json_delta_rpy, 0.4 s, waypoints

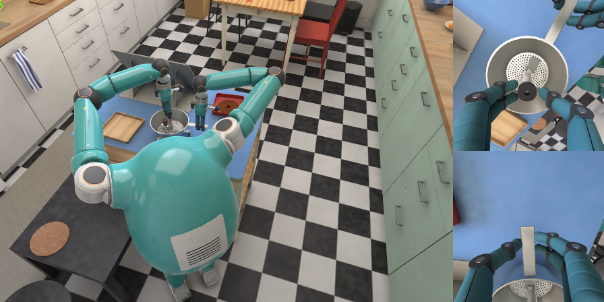R 330 -251 86, 1 1 -100, -81 58 0, 17, tips 0 -18 145, 12 16 145, -12 16 146. L 419 -125 144, -1 0 -100, -98 18 1, 33, tips 0 25 145, 12 -25 147, -12 -25 147. Base. Camera -565 132 1031, 56 -33 -76, -47 -88 3

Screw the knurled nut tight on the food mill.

{"right": {"position": {"x": 0.0, "y": 0.0, "z": 0.6}, "grip": 0.02, "thumb": {"thumb_x": 0.0, "thumb_y": 11.8, "thumb_z": -4.4}, "index": {"index_x": 0.0, "index_y": -10.8, "index_z": -4.5}, "middle": {"middle_x": 0.0, "middle_y": -7.2, "middle_z": -2.1}}, "left": {"position": {"x": 0.3, "y": -2.4, "z": 0.9}, "rotation": {"roll": 0.0, "pitch": -0.1, "yaw": 55.9}, "thumb": {"thumb_x": 0.0, "thumb_y": 0.1, "thumb_z": 0.0}, "index": {"index_x": 0.0, "index_y": 0.2, "index_z": 0.0}, "middle": {"middle_x": 0.0, "middle_y": -0.2, "middle_z": -0.1}}, "base": {"forward": -0.1, "left": 0.0, "turn_left": 0.0}}
